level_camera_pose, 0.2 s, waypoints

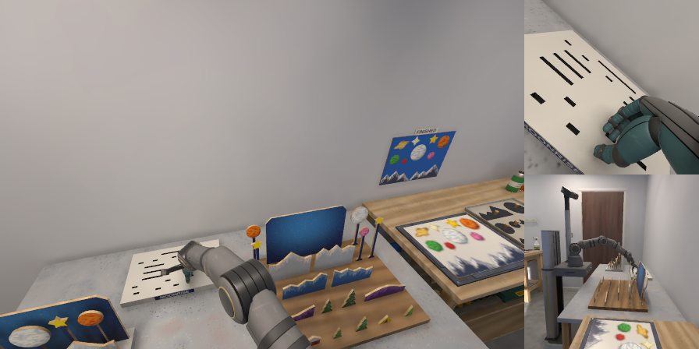R -265 750 550, -11 98 -15, -26 12 96, 18, tips 13 24 105, 18 56 106, 3 54 106. Base. Head -15 31. Camera 788, 0 51 86, 100 0 0
R434687387489598485474512596018t500500500i500500500m500500500 B500500500 E500500

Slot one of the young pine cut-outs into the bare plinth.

R435689386490598483474513596018t500501499i501497500m499502501
